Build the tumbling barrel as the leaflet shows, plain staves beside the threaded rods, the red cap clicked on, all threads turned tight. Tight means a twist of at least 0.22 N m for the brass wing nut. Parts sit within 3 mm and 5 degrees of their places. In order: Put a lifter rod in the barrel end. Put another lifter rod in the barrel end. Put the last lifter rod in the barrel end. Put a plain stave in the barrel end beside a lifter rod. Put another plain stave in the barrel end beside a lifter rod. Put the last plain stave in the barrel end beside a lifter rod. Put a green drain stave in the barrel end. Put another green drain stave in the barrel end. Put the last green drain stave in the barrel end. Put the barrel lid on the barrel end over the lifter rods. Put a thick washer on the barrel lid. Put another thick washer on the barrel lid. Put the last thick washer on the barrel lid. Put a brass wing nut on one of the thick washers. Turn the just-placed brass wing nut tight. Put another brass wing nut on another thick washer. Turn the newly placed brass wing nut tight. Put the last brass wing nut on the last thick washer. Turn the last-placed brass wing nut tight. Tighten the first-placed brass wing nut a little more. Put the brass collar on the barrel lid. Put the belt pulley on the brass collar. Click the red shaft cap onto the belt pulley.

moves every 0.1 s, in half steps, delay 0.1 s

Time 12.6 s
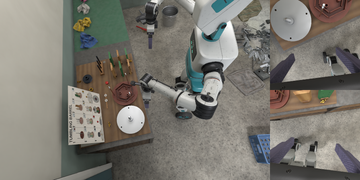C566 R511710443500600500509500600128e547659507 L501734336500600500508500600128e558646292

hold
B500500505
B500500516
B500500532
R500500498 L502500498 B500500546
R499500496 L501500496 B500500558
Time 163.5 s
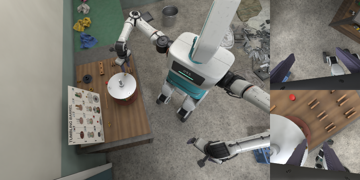C566 R462741402500600500555500583050e483684474 L573734251500600500423500564128e642646272

R535500478
R533500470
R516500465
R496502464
R479502471
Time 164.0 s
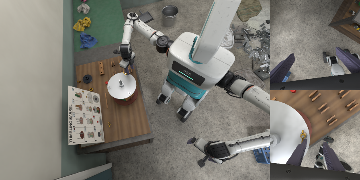C566 R468741396500600501555499583049e478684470 L573734251500600500423500564128e642646272

R468502479
R463500494
R461500511
R464500524
R468500530
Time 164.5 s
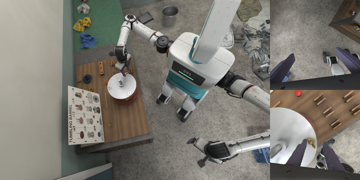C566 R459741395501600500555500584050e475684468 L573734250500600500423500564128e642646272

R485500533
R504500536
R513494528
R509482517
R503478483
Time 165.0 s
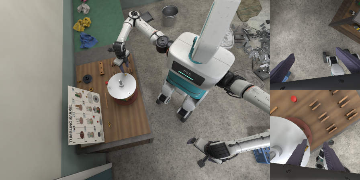C566 R458741402500600500555500583050e481683473 L573734251500600500423500564128e642646272

R502484437
R500494429
R497500460
hold
hold
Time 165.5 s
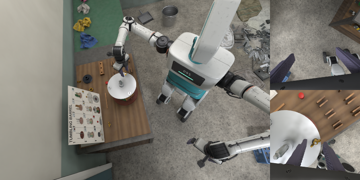C566 R458738391500600501555499583050e471685463 L573734251500600500423500564128e642646272

hold
R477488494
R453476486
R432468479
R419468475
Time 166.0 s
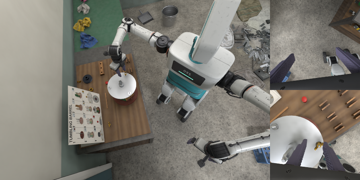C566 R451734389500600500555500583050e469685461 L573734251500600500423500564128e642646272

R410474473
R410480473
R425490478
R442496483
R468500491
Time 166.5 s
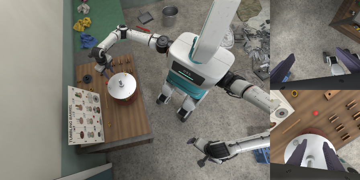C566 R428729382501600500555499583050e459688445 L573734251500600500423500564128e642646272

R489500498
hold
hold
hold
B501500504
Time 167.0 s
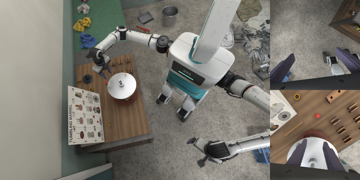C566 R427729382500600500555500583050e459688445 L573734251500600500423500564128e642646272

B502500512
B503500521
R502500498e500492500 Le500502500 B503500529
R502500498 L502500500 B505500537
B506500544
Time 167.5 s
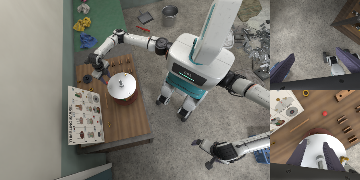C566 R426729370500600500549500587050e455687437 L582734249500600500419500559128e648646274

R500500498 B507500551
B508501558
L502500500 B509501564
R502500498 B509501569
B509501573
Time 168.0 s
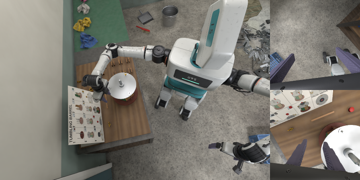C566 R431729332500600500529500596050e444687406 L609734248500600500408500540128e667646287

B510501576
B510500578
B511500580
L500500502 B511501581
B511501581
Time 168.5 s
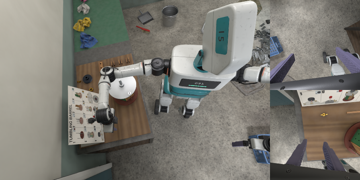C566 R452729280500600501496500600050e442687349 L648734259500600500400500508128e692646316

B511501580
B510501578
B510501575
B509500572
B509500567
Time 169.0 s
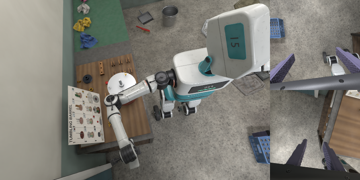C566 R485729241500600501467499594050e455687305 L678734278500600500402500478128e703646346

B508501562
B508501556
B507500549
R498500500 L500500498 B505500542
B504500534
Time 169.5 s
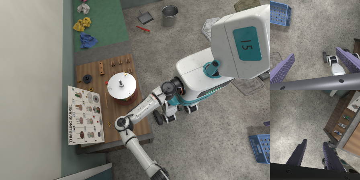C566 R512729222500600501450499586050e468687280 L694734295500600500408500460128e706646365

B504500526
R498500500 B503500518
L498500498 B501500509
B498500502
B491500497
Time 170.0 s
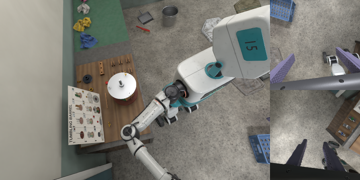C566 R522729216500600500444500583050e476687270 L699734302500600500411500454128e706646374

R498500502 L500500500 B482500493
B472500490
B463501487
B456501485
B449501482
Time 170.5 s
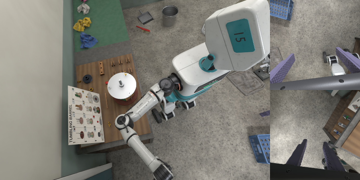C566 R511729231500600500447500585050e468687283 L691734310500600500410500457128e701646380

B443501480
L498498500 B438501478
R498498502 B435501477
B433501476
B432502476
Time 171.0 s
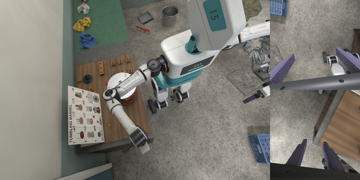C566 R483729272500600500455500589050e445687331 L670734334500600500406500465128e686646404

B433502476
B435501477
B438501478
B442501479
B448501481
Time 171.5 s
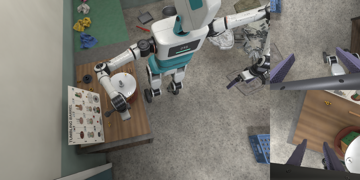C566 R463729309500600500462500592050e431687367 L654734356500600500404500473128e676646423

R502500498 B455501484
L502502500 B463501487
B472500490
B481500493
B490500496
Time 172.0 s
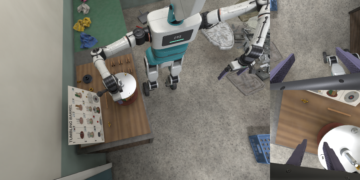C566 R451729334500600500467500594050e421687396 L645734372500600500403500478128e670646439

hold
hold
L500500498
hold
hold
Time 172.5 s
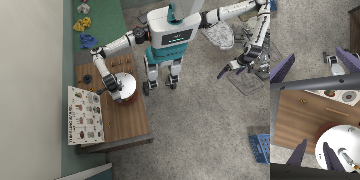C566 R451729336500600500467500594050e421687399 L644734372500600500402500478128e669646440

hold
hold
R490514488498518498500
R477532473494536499497
R467544461491550497500
R464550453491558495500
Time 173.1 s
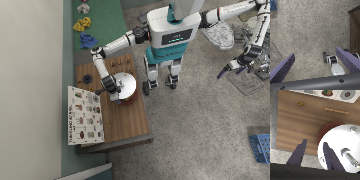C566 R448733332501600498485502599050e420688400 L644734372500600500402500478128e669646440

R461554452491562493500
R461554452489562494496
R459554452489564494500
R459554452488564492500
R461554452490562489500
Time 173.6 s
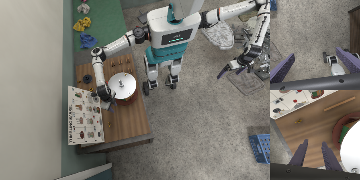C566 R437748319503599489543509590043e420691400 L644734372500600500402500478128e669646440

R461552452490562489496
R463554449490562488500
R461554450491562485500
R461554452491562485500
R464552453491558485497
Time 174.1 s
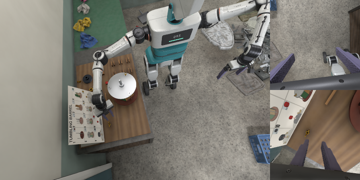C566 R427762307505598480584507554039e423694396 L644734372500600500402500478128e669646440

R472550464494544489500
R482544477495530493500
R492526487495516497500
hold
hold
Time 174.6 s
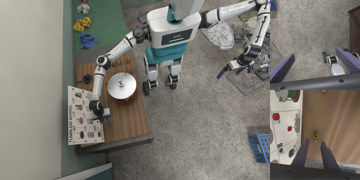C566 R420774299506596473598500520036e427699391 L644734372500600500402500478128e669646440

hold
hold
hold
R502500498
hold
hold
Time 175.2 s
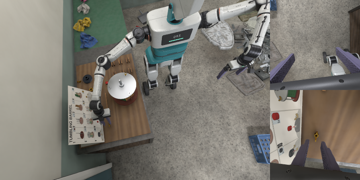C566 R420774299505596473598500520036e427699391 L644734372500600500402500478128e669646440

hold
R502518502
R502536502
R502546502
R502548502
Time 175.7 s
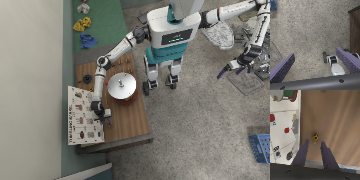C566 R421779299505596473598500520036e428701390 L644734372500600500402500478128e669646440

R500540502
R500530500500498500500
R500516500
R500504500500500500500
hold
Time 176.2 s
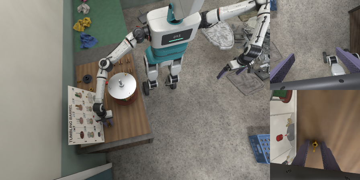C566 R421787299506596473598500521036e429704389 L644734372500600500402500478128e669646440

R500500500500500500464
hold
hold
hold
hold
hold
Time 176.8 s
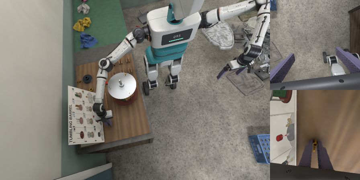C566 R421787299506596473598500521015e429704389 L644734372500600500402500478128e669646440

R500496500
R500476502
R499452506e484472511
R500436524500494500500
R504430546502490500500
R502424559502488500500
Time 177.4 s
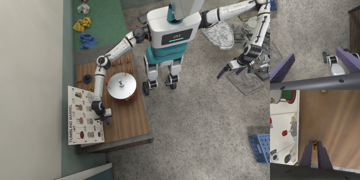C566 R421776303506596473597501523015e423697396 L644734372500600500402500478128e669646440

R502422562502486498500
R503420564502484498500
R503420566502484498500
R503422566502486500500
R505420564502486500500
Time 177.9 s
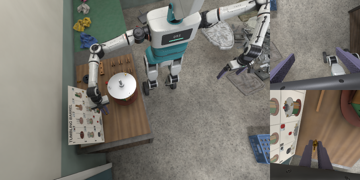C566 R422755320509596474593500536015e415687414 L644734372500600500402500478128e669646440

R503420564502484500500
R503424568502484498500
R505432576502482498500e490486562
R504444584502480498500
R503462593502478498500
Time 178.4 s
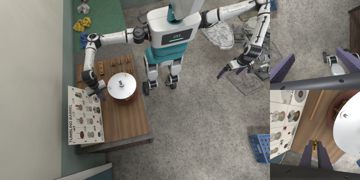C566 R423735339513596476587500549015e412682432 L644734372500600500402500478128e669646440

R504478599502478500500
R505490601502478498500
R506502594500478498500e512498585
R504520562500484498500e510504559
R501532528
